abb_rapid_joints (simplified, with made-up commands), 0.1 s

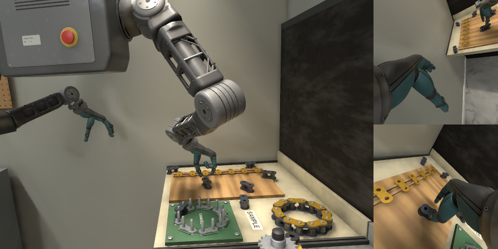R joints -31 36 -19 116 -20 -83 105, 270 -366 70, 0 -4 -100, 40 -92 4, 19, tips 15 23 124, 15 71 125, 7 43 74, -10 40 66. L joints -17 21 -17 130 27 -71 -17, 352 121 209, -1 -1 -100, -71 71 0, 96, tips 15 12 123, 21 -106 124, 4 -106 125, -13 -107 122. Torso joints 608. Base. Camera -713 -439 456, 97 14 -18, 14 -99 -5
T_ROB_R: MoveAbsJ [-31.1,35.8,-18.9,116.4,-20.4,-82.9,105.3], v10, fine, tool0;
T_ROB_R: g_MoveTo 19.5;
T_ROB_R: Set_thumb [14.7,22.8,124.3];
T_ROB_R: Set_index [15.1,71.1,125.2];
T_ROB_R: Set_middle [6.6,43.5,73.7];
T_ROB_R: Set_ring [-9.8,39.8,66.3];
T_ROB_L: MoveAbsJ [-16.9,21.4,-16.7,130.3,26.8,-71.4,-17.5], v10, fine, tool0;
T_ROB_L: g_MoveTo 96.0;
T_ROB_L: Set_thumb [15.1,12.0,123.1];
T_ROB_L: Set_index [21.1,-105.7,124.2];
T_ROB_L: Set_middle [4.0,-106.2,125.3];
T_ROB_L: Set_ring [-12.5,-106.9,121.5];
Set_torso [608.1];
Set_base [0.0,0.0,0.0];

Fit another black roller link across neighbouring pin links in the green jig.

T_ROB_R: MoveAbsJ [-31.0,35.7,-19.0,116.2,-20.5,-82.8,105.3], v20, fine, tool0;
T_ROB_R: g_MoveTo 19.2;
T_ROB_R: Set_thumb [14.8,22.3,123.7];
T_ROB_R: Set_index [15.0,71.1,125.1];
T_ROB_R: Set_middle [6.5,43.1,73.6];
T_ROB_R: Set_ring [-9.8,39.8,65.5];
T_ROB_L: Set_thumb [15.0,12.0,123.1];
T_ROB_L: Set_index [21.1,-105.6,124.2];
T_ROB_L: Set_ring [-12.6,-106.9,121.5];
Set_base [0.0,-0.1,0.0];
